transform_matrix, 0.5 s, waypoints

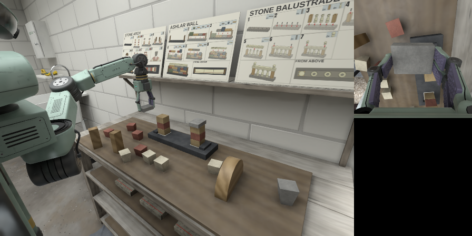R 729 190 211, -1 -1 -100, 99 -14 -1, 69. Base. Camera 136 -551 498, 70 61 -37, 63 -77 -7
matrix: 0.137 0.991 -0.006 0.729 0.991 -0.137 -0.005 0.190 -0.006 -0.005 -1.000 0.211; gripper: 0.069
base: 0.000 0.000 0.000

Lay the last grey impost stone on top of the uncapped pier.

matrix: 0.020 1.000 -0.004 0.774 1.000 -0.020 -0.006 0.115 -0.006 -0.004 -1.000 0.201; gripper: 0.062
